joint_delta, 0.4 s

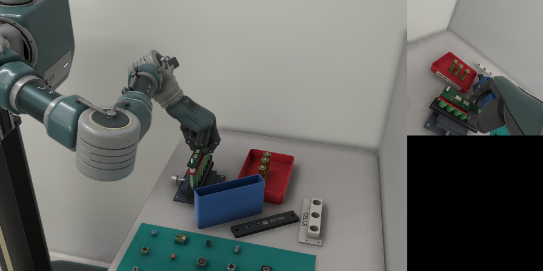R joints 82 29 -95 127 41 -95 103, 445 18 928, 2 2 -100, 100 -7 2, 16, tips 15 31 124, 24 62 126, 6 63 125, -10 43 56, -22 42 51. Torso joints 685. Base. Camera 655 -917 1568, -18 83 -54, 98 21 0

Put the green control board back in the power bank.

R498499499499498500501494t500501500i500500499m500500500r500500500l501500500 B500500500
